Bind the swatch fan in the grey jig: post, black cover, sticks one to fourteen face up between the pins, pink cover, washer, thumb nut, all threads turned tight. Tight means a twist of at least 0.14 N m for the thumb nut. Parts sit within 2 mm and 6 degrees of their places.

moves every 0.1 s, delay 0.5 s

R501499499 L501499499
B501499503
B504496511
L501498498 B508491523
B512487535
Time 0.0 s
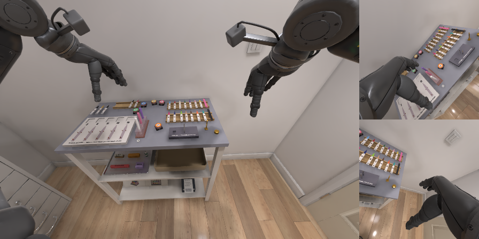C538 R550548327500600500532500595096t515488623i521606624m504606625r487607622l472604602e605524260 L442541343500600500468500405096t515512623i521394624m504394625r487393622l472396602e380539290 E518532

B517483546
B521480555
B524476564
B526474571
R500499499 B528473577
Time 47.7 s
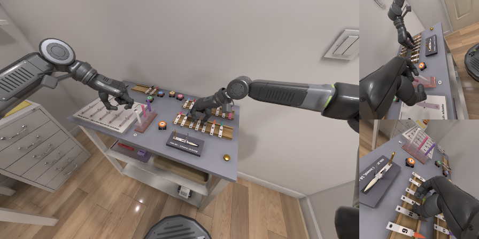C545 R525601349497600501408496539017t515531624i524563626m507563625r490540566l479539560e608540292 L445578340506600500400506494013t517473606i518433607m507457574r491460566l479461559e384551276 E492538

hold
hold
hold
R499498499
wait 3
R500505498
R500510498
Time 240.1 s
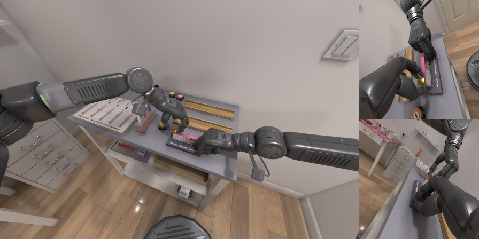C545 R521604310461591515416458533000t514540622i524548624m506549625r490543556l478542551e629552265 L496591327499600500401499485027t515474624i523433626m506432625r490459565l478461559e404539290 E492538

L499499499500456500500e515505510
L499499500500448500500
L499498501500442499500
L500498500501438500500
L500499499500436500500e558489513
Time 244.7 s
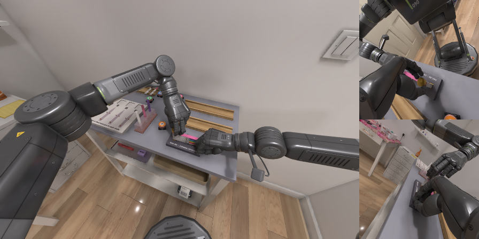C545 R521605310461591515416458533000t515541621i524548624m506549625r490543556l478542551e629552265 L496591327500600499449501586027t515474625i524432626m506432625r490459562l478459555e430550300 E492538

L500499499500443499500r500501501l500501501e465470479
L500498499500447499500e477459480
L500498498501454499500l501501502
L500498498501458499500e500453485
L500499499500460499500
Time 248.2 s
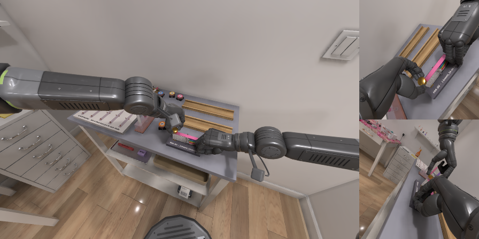C545 R521605311461591515416458533000t515541621i524548624m506549625r490543556l478542551e629552265 L496591327500600500427500431019t515471624i524437626m506437625r490459559l478459553e405526287 E492538

L499499499500558500500e538524521
L500499499500562500500
L499499498500564500500e558507520
L499499498500556500500
L499499498500535500500
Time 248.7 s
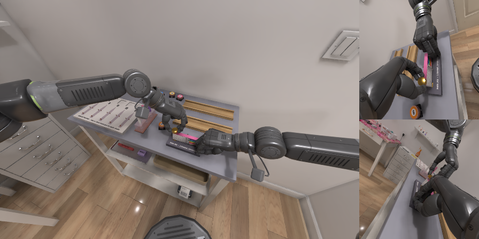C545 R521605311461591515416458533000t515541621i524548624m506549625r490543556l478542551e629552265 L496591327500600500400500496019t515471624i524437626m506437625r490459559l478459553e405541291 E492538

hold
hold
hold
hold
hold
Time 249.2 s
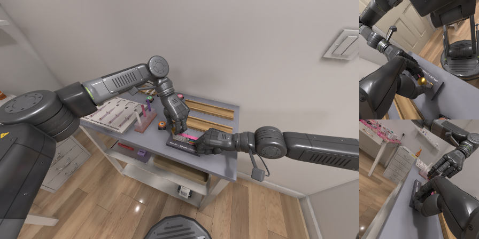C545 R521604310461591515416458533000t515541621i524549624m506549625r490543556l478542551e629552265 L496590327501600499444501583019t515471624i524437626m506437625r490459559l478459553e429549300 E492538

Lt499494498m500500501
Lt500497499i499503499m500500501
Lt501500500i500501500m500500499
Lt501501500i500499500m500499499
Lt500502500i500498500m500498499
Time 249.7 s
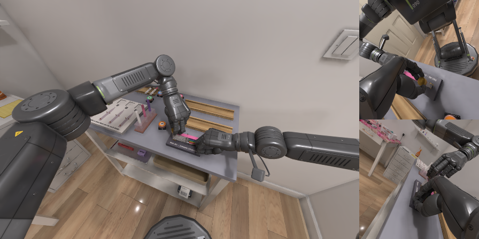C545 R521604310461591515416458533000t515541621i524549624m506549625r490543556l478542551e629552265 L496591327500600499449501586019t515471624i524437626m506437625r490459559l478459553e430549300 E492538

Lt500502500i500497500m500497500
Lt500503500i500497500m500497500
Lt500502500m500499500
Lt500501500i500498500m500499501r500500502l500501502
L499499499501488500500t500499500r500499503l501502503
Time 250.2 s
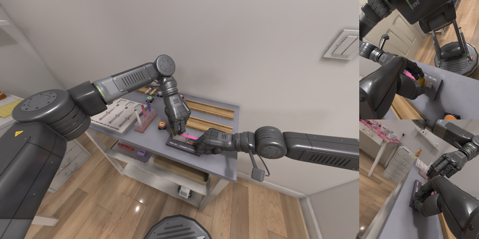C545 R521604310461591515416458533000t515541621i524549624m506549625r490543556l478542551e629552265 L496591327500600499449501586021t515472624i524436626m506437625r490459559l478459553e430549300 E492538

L499499500501466500500r500500504e466497492
L498499500501446500500i499500499m500499500r500500502l501501503
L498499499500438499500r500500502l500500502e443489480
L499499498500438499500r500500502l500500502
L500498498500441499500e461472478
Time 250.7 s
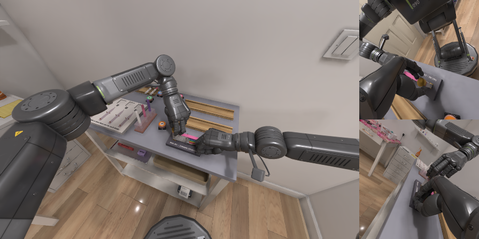C545 R521604310461591515416458533000t515541621i524549624m506549625r490543556l478542551e629552265 L496591327500600499449501586027t515475624i524432626m506433625r490459560l478459554e430549300 E492538

L500498499500445499500r500501501l500500502e474460479
L500498499500451499500r500501501l500500501
L499498499500457499500
L499498499500460499500e508454487
L499498499500460499500
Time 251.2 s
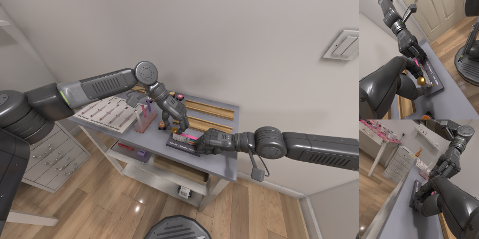C545 R521605310461591515416458533000t515541621i524549624m506549625r490543556l478542551e629552265 L496591327499600500404499527027t515474624i523432625m506432625r490459564l479461558e410545294 E492538

L500499498500460500500e517470495
L500499498500460500500e513492503
L500499500500454500500e516505511
L499499501501446500500
L500499500501440500500
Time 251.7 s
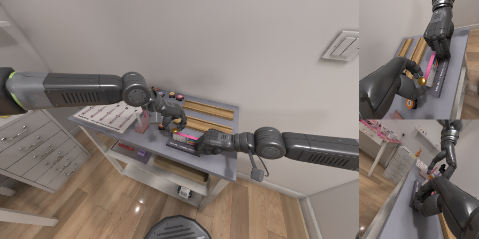C545 R521605311461591515416458533000t515541621i524549624m506549625r490543556l478542551e629552265 L496591328500600500413500451027t515474624i523432625m506432625r490460566l478461559e404527287 E492538

L500498499501437500500e556486512
L500498499500436500500
L499498499500435500500i500499500m500501500e561495509
L499500498500450500500t500495500i500504500m500505500
L499499498500472501500i500504500
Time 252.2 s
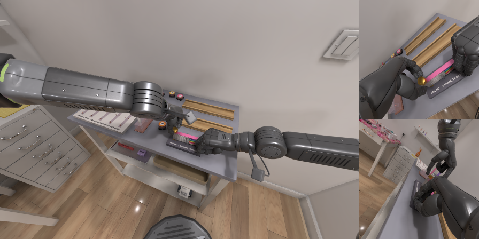C545 R521604310461591515416458533000t515541621i524549624m506549625r490543556l478542551e629552265 L496591327500600499465499406027t515474624i523432625m506432625r490460566l478461559e413519287 E492538

Lt500495500m500505500
Lt500501500i500504500m500501500
Lt500497499i500501500m500501499
Lt500493498m500502498r500500498l501499498
L499500500500514500500r500500497
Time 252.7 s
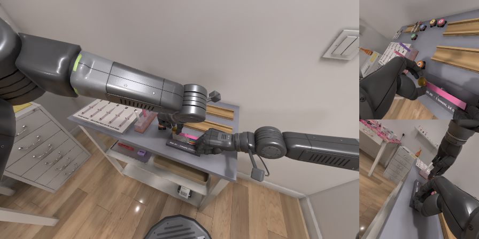C545 R521604310461591515416458533000t515541621i524549625m506549625r490543556l478542551e629552265 L496591327500600501559501419025t515473624i523432625m506434625r490460566l478461559e437516292 E492538

L499500500500536500500i500502499m500503499r500500497l501500497e470498496
L499499499499555499500t500495499r500500497l500500498
L499499498499563499500i499503499r500500497l500500498e443505490
L499499498500564499500l500499498
L499499499501562500500e447515488
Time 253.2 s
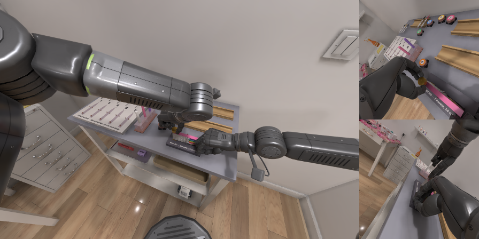C545 R521604310461591515416458533000t515541621i524549625m506549625r490543556l478542551e629552265 L496591327500600501565501424020t515471624i524435625m506436625r490460565l479461559e439516292 E492538

L499499499501558499500r500499499l500499498e457514488
L500499499500550499500
L500499500500544499500
L500499500500542499500
L499499500500541499500e486540507
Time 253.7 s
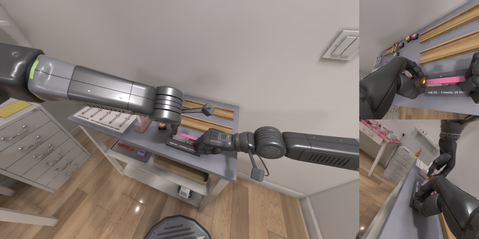C545 R521605311461591515416458533000t515541621i524549625m506549625r490543556l478542551e629552265 L496591327500600500481500402019t516470624i523435625m506437625r490460560l479460555e414519288 E492538

L499499499500542499500
L498499499500544500500
L499500499501547500500
L499499499501552500500
L500499499500557500500
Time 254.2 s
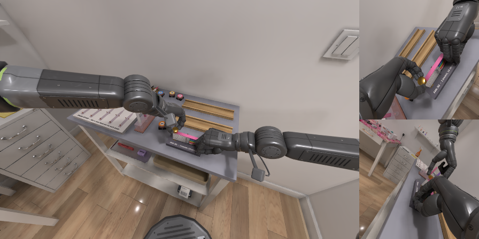C545 R521604310461591515416458533000t515541621i524549625m506549625r490543556l478542551e629552265 L496591327500600500422500438019t516470624i523435625m506437625r490459560l478459553e405526286 E492538

L499499498500561500500e546517521
L500500498500563500500
L499499498500561500500t499496499i500502500m500502500r500500499
L499499498500543500500t500498500i500501500m500501500r500500499e544499511
L499499499500522500500t500501500i500499500m500499500r500500501
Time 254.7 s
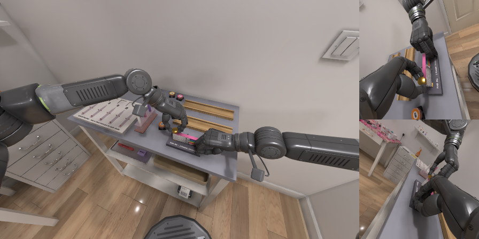C545 R521605311461591515416458533000t515541621i524549625m506549625r490543556l478542551e629552265 L496591327500600500400500506019t516470624i523435625m506437625r490459560l478459553e406545292 E492538

Lt500501500r500500501
Lt500502500i500498500m500498500
Lm500498500
hold
Li500501500
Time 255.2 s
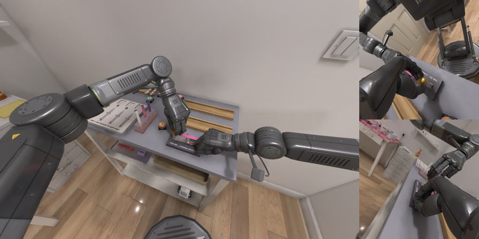C545 R521605310461591515416458533000t515541621i524549625m506549625r490543556l478542551e629552265 L496591327501600499445501584019t516470624i523435625m506437625r490459559l478459553e429551300 E492538

L499499499501497500500
L499499499501479500500
L499499499501457500500e457499490
L498499499500441500500
L498499499500437500500e444488479
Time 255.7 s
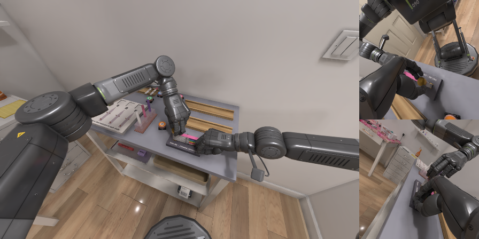C545 R521605310461591515416458533000t515541621i524549625m506549625r490543556l478542551e629552265 L496591327500600499450501586024t516473625i523432625m506434625r490459560l478459553e430550300 E492538

L499498499500439499500t500501500m500499500r500500502l500500502
L500498499500443499500l500502502e465469479
L500498499500447499500m500499500r500500502l500501502e476460480
L500498499501453499500t499501500i500499500m500499500r500500502l501501502
L500499499501457499500r500501503l500500503
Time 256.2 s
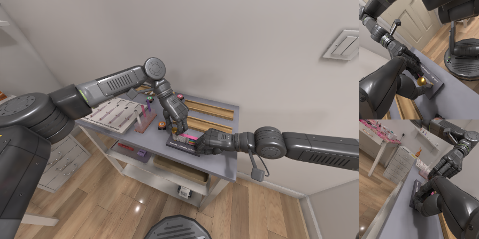C545 R521605310461591515416458533000t515541621i524549625m506549625r490543556l478542551e629552265 L496591327499600500418499557024t516473625i523433625m506434625r490459560l478459553e418549297 E492538

L500499499500459499500r500501503l500500502e508459490
L499499498500459499500l500500502e514466494
L499499498500459500500r500500501e514484501
L499499499500455500500l501500501e514505510
L500498500500447500500r500500501
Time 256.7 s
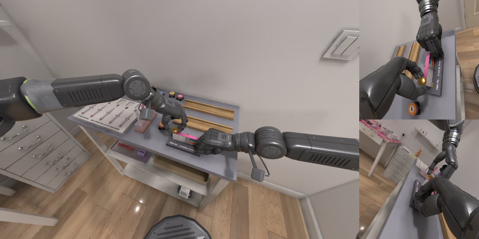C545 R521605310461591515416458533000t515541621i524549625m506549625r490543556l478542551e629552265 L496591327499600500405499470026t516474625i523433625m506433625r490459562l478461556e403535289 E492538

L500498500500440499500l500500501
L500498500501436500500
L499499500500436500500e559489513
L499499499500436501500
L499499498500444501500t500495500i500504500m500504500
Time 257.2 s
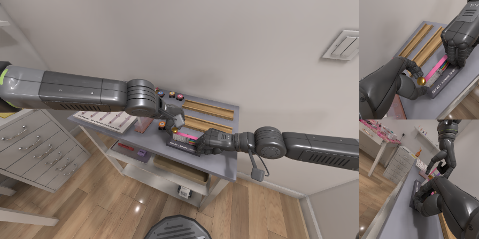C545 R521605311461591515416458533000t515541621i524549625m506549625r490543556l478542551e629552265 L496591327500600500444500417027t515474625i523433625m506433625r490460565l479461559e407524287 E492538

L499498498500466501500t500494500
L499499498500486500500t500494500i500505500m500505500
L498499499t500498499i500501500m500500499
Lt501494498i500502499m500501499r500500498l500500498
Lr500500497l501500497
